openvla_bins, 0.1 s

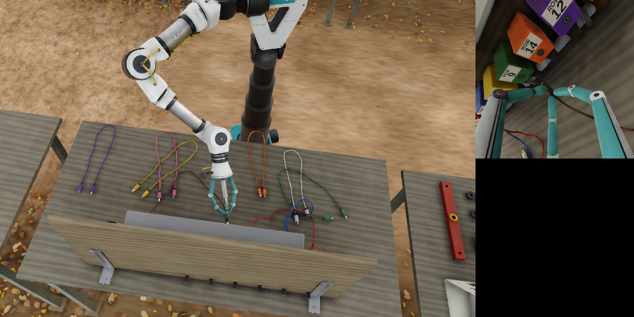R -45 206 1429, 10 97 24, -17 -22 96, 12, tips 0 -22 200, 8 0 197, -7 -1 197. Base. Camera 1426, 5 -53 -85

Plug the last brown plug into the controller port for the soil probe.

121 119 113 128 132 134 26 128 128 128 128 128 128 128 128 128 128 128 128
